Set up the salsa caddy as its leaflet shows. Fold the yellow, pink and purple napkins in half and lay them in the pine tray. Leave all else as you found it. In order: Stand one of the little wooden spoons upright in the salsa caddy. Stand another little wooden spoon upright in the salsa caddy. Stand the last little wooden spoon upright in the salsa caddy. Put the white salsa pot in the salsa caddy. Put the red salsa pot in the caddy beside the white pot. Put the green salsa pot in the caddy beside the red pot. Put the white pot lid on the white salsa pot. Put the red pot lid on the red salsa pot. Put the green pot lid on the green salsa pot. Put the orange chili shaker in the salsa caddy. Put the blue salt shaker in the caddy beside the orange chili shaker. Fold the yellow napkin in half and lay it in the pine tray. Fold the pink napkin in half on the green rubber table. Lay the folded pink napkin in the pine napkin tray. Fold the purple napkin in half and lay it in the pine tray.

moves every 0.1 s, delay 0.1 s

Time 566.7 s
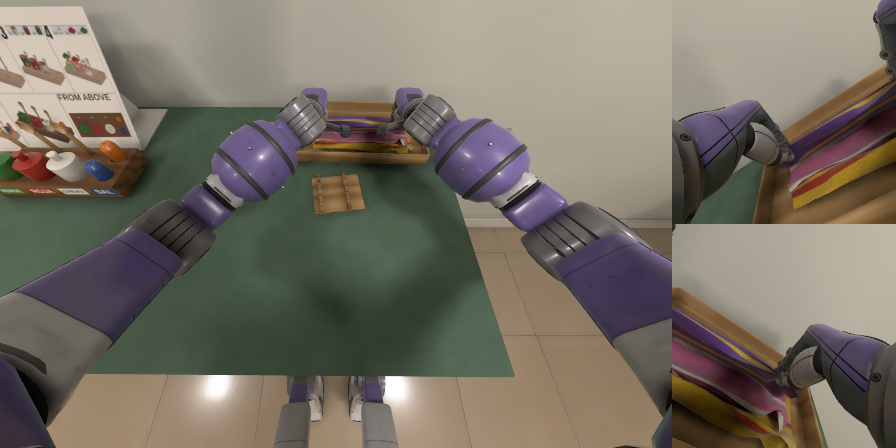C560 R538598386502589545503455589000t514541625i522551626m503550627r488547622e580570281 L487597385502589545497545411000t517460625i518447626m505452626r487453622e436575285 E500560

R500506495497500500500 L500507492497500501500
R500506496 L500505493497500500500
R500504497498500500500 L500504495
R500502499
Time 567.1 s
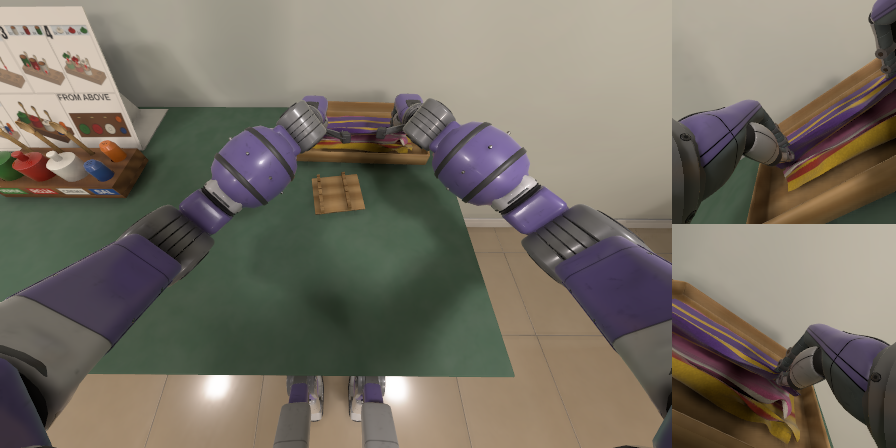C560 R538600384502591541504459591000t514541625i522551626m503550627r488547622e581570280 L487600381502591541497541409000t517460625i518447626m505452626r487453622e435576283 E500560

hold
L500500500
R500500500
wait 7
Rt505530486i497482492m502489494 L500500499499500500500t502469485i501519492m500509494r500499500
R500500500499500500500t504519492i498491496m501496496r499506501 Lt500481491i501510496m499502497r499494501
R500499499t502498498i499509501m501511500r499514501 L500499499498500500500t499500497i502495499m499489499r500487501
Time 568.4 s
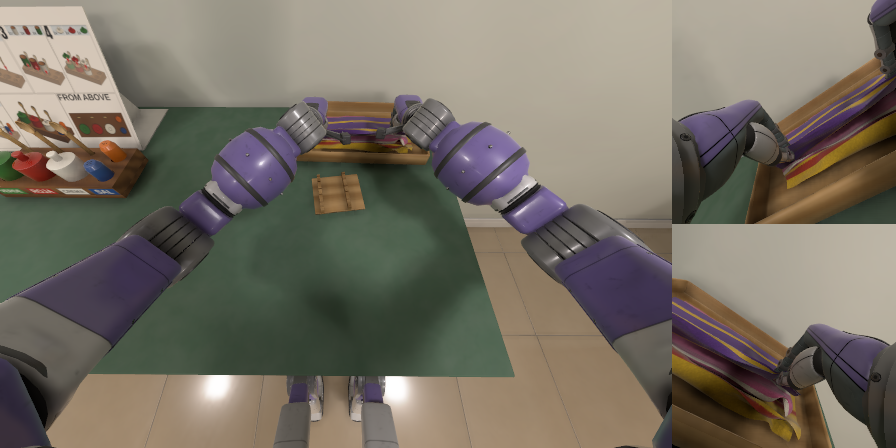C560 R538601384502591541504459591000t513541625i522551626m503550627r488547622e580570280 L487601381502591540497540409000t517460625i519447626m505452626r487453622e435576283 E500560

R500499499498500500500t502485500i499511499m501515500r500517500 Lt498513499i502488499m500477502r500484500e498495503
R500499499497500500500t502481500i499515499m501514499 L500499499498500500500t497517500i501486499m501481501r500484499
R499499499t500485501i500512499m501510499r501509499 L500499498497500501500r500491499
R499499498498500501500t500495500i500507500r500506500 L501499498497501501500t499505500i500495500m500498499r500495500
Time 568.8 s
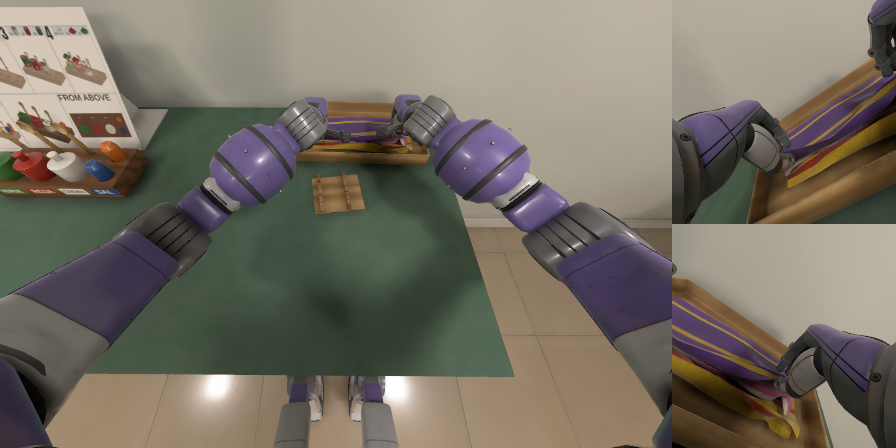C560 R538601384502593538504462593023t515527624i521565625m504565625r487564622e580569281 L487601380502593538497538407024t515472624i521434625m504433626r487434622e435575284 E500560

R499498498497500501500i500502500m500502500r500504500 L501498498497501500500i500499500
R500498498497500500500 L500499498497500500500
R500499497497500500500 L500498498497500500500
R500499497497500500500 L501498497496500500500
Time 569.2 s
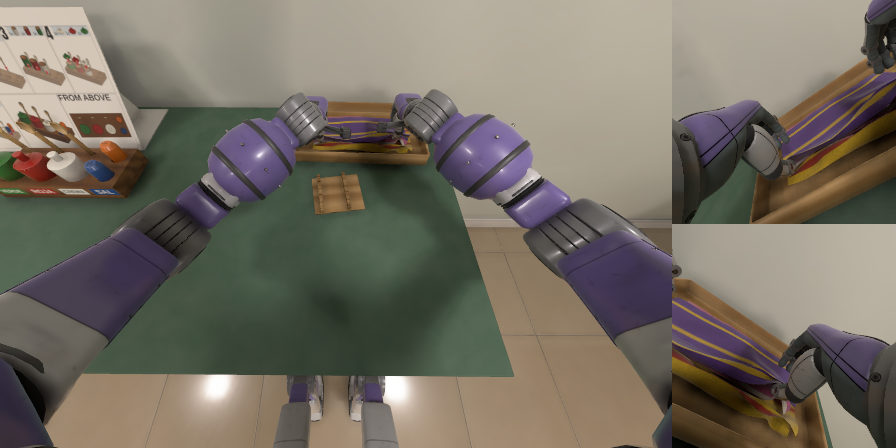C560 R538600383501594535504465594029t515525624i521569625m504569625r488569622e581569282 L487600380501594534496534406028t515475624i521432625m504432625r487432622e435574285 E500560

R500498497496500500500 L500498497496500500500
R500498496496500500500 L500498497496500500500
R500498496496500500500 L500498497496500500500
R500498496496500500500 L501498497496500500500
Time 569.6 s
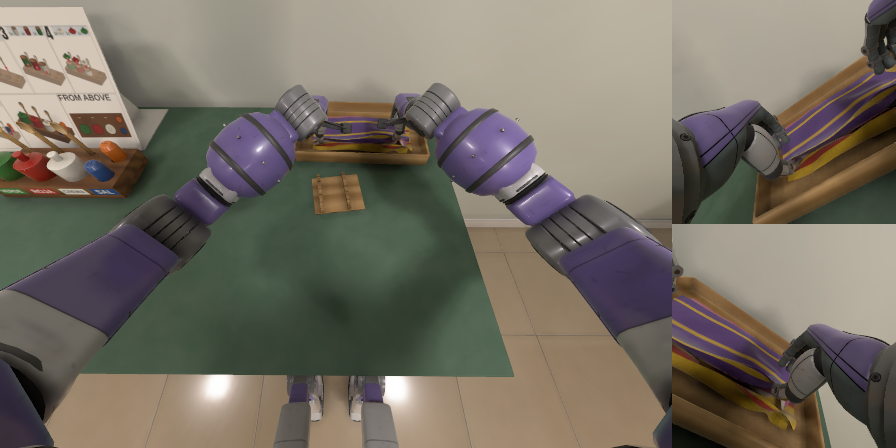C560 R538600381501596529504470595029t515525624i521569625m504569625r488569622e581567282 L487600378501596529496529404028t515475624i521432625m504432625r487432622e435573286 E500560

R500498495496500500500 L500498497496500500500
R500497495496500500500 L500498497497500500500
R500497496497500501500 L500497497497500501500
R501496496498500500500 L500496497
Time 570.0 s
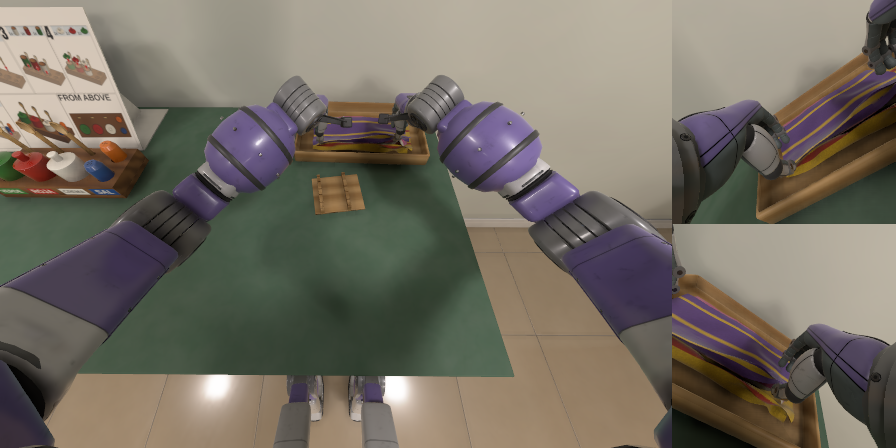C560 R538598379501597523504477597029t515525624i521569625m504569625r488569622e582566283 L488599376501597523496523403028t515475624i521432625m504432625r487432622e435572287 E500560

R501496495 L500495497499500500500
R500495495499500500500 L499495497
R499494496 L500494497499500500500
R500493497 L500493498
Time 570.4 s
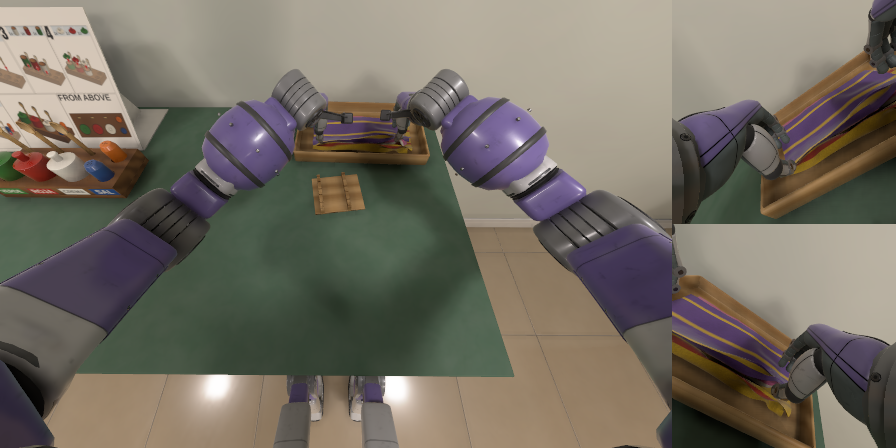C560 R538597377501598522504478598029t515525624i521569625m504569625r488569622e583565283 L487597375501598521496521402028t515475624i521432625m504432625r487432622e435571287 E500560

R500493497e505495501 L500492498
R500492497 L500492498
R500491497 L500491498
R500490498 L500490498
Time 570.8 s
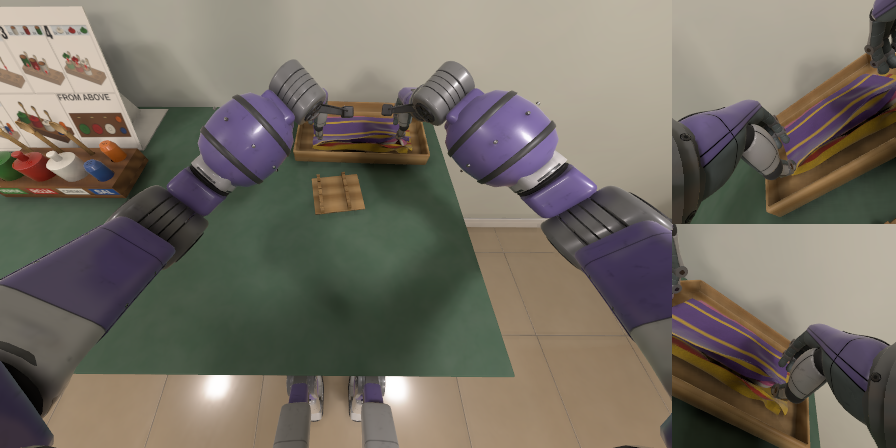C560 R538593375501598522504478598029t515525624i521569625m504569625r488569622e584563283 L488593374501598521496521402028t515475624i521432625m504432625r487432622e434570288 E500560

R500490498 L500491498
R500491499 L500492499
R500493499 L500494500
L500497500
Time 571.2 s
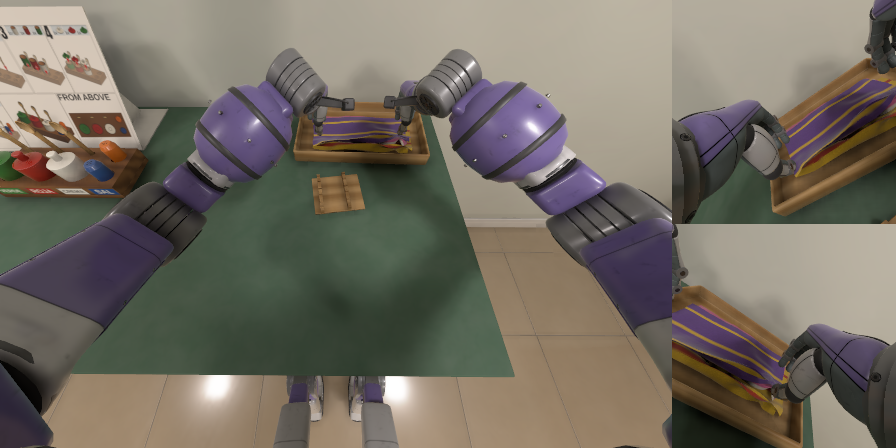C560 R538589374501598522504478598029t515525624i521569625m504569625r488569622e585562283 L488589373501598521496521402028t515475624i521432625m504432625r487432622e434569289 E500560

hold
hold
hold
R500496499t500494500i500505500m500506500r500506500 L499496499t500506500i500494500m500493500r500493500
R501492498t500489500i500511500m500511500r500511500 L498492498501500500500t500512500i500488500m500487500r500488500
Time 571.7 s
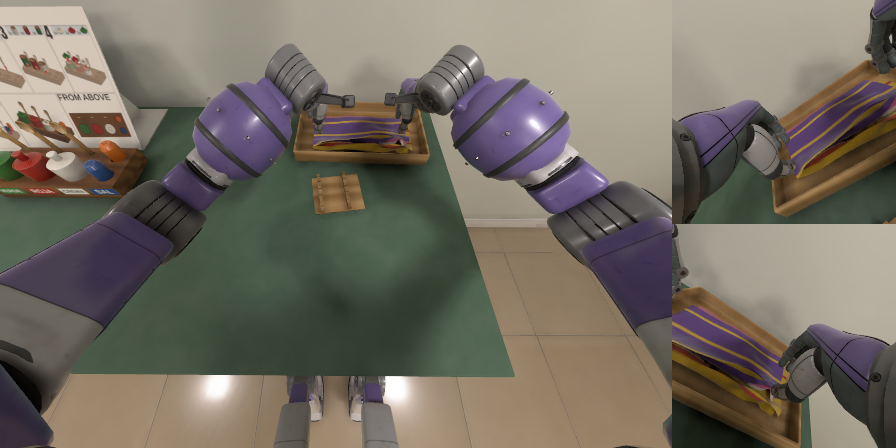C560 R538589374501598521504479598029t515525624i521569625m504569625r488569622e585562283 L488588373501598521496521402028t515475624i521432625m504432625r487432622e434569289 E500560

R502487497501500500500t500484500i500515500m500516500r500515500 L496487497502500500500t501517500i500484500m500483500r501487500
R503484495502500500500t500483500i500517500m500517500r500515500 L494485495502500500500t501518500i500483500m500483500r500484500
R504482493502500500500t500482500i500517500m500517500r500517500 L492483494502499500500t500518500i500483500m500483500r500482500
R505482491502500500500t500483500i500517500m500517500r500518500 L491482492503499500500t500516500i500486501m500483500r500481500e487496499
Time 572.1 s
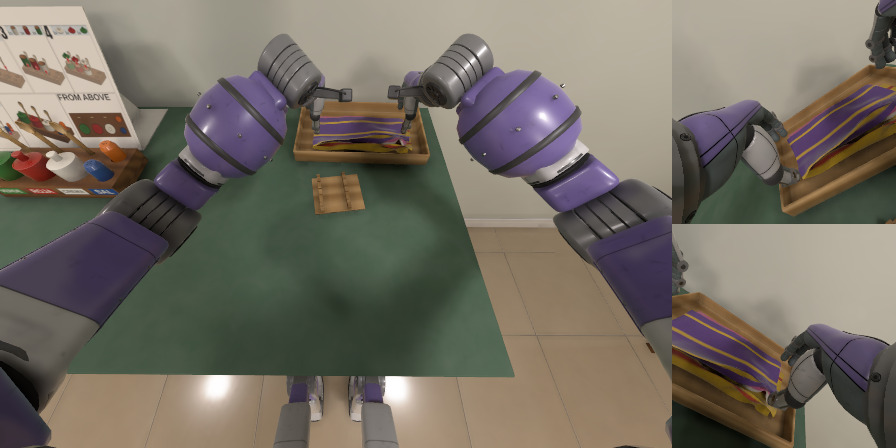C560 R539583372501597523504477597067t515506625i521588626m504588625r487588622e587560283 L485583372501597523496523403068t515494624i521412625m504411625r487413622e431568289 E500560

R506483490503499500500t500484499i500512500m500515500r500516499 L488482491503500500500t500515499i500486499m500485500r500486499e484496497
R507484489503499500500i500508498m500510500 L487484490503500499500r500491499
R508485487503500500500 L485486488503500499500r500495500
R510486486504500500500 L483486486503500500500r500497500
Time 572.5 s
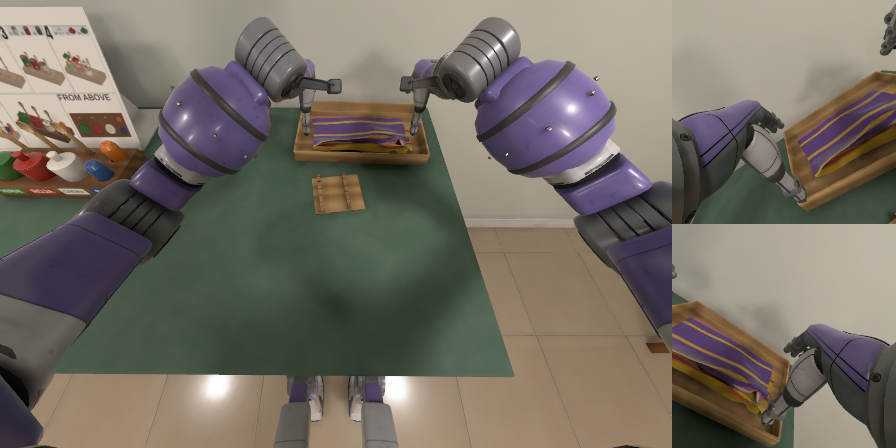C560 R541576369501596527503473596096t515489623i521602625m504605626r487605621e591559281 L481576368501596528497528404096t515511623i521396625m504395625r487396622e426567287 E500560

R512486484504500499500 L481486485504500500500i500499500
R513486483503500500500 L479486484504500500500
R515487482503500500500 L476487482503500500500
R516489481504500500500e521491481 L475488481503500500500
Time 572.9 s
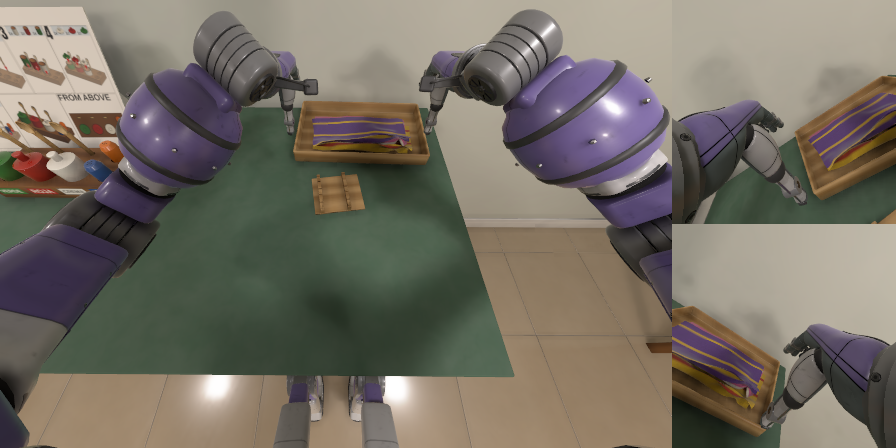C560 R546570362501595533503467594096t515488623i521601626m504606626r487606621e598558275 L473570362501594533497533406096t515512623i521395625m504394625r487393622e417568283 E500560

R518488479504500500500 L474489479503500500500
R519489477503500500500 L472489478504500500500
R519490477503500500500 L471491477503500500500e469494476
R518492479503500500500 L472492478503500500500e469492475
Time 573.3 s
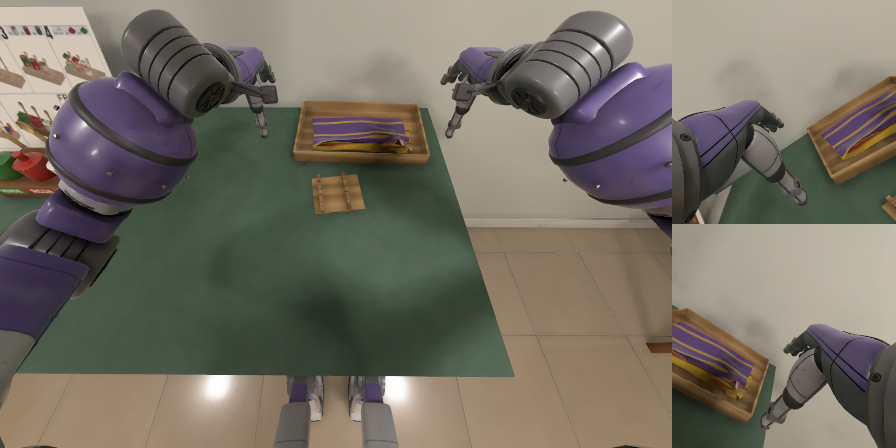C560 R555564352501592539503461592096t515488623i521601626m504606626r487606621e610552262 L460564352502592539497539408096t515512623i521396625m504394625r487393622e402567272 E500560

R514494483502500500500 L478494483502500500500
R511497487501500500500 L483496487501500500500
R506498493 L491498494
hold
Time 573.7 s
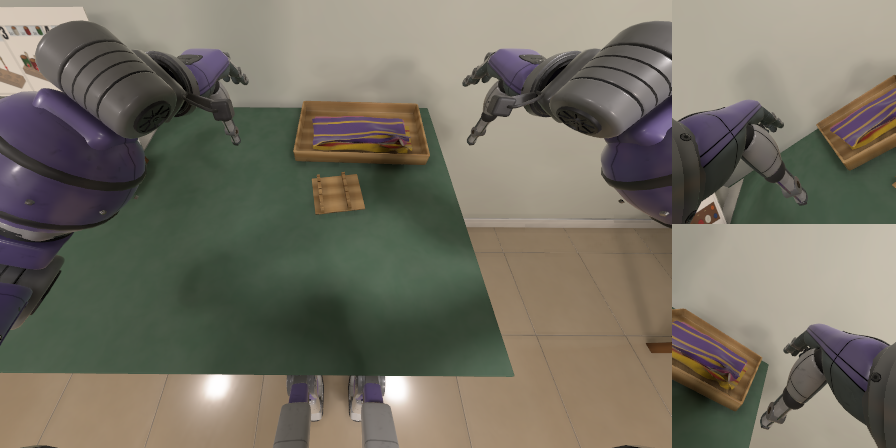C560 R561562346501591542503458591096t515488623i521601626m504606626r487606621e615548255 L451562345502591542497542409096t515512623i521396625m504394625r487393622e394565265 E500560

hold
hold
hold
hold
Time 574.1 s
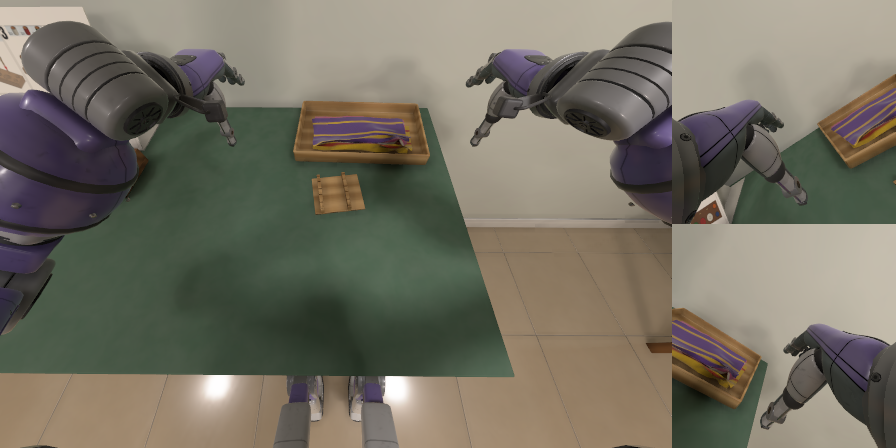C560 R561562345501591542503458591096t515488623i521601626m504606626r487606621e615548255 L451562345502591542497542409096t515512623i521396625m504394625r487393622e394565265 E500560

hold
hold
hold
hold
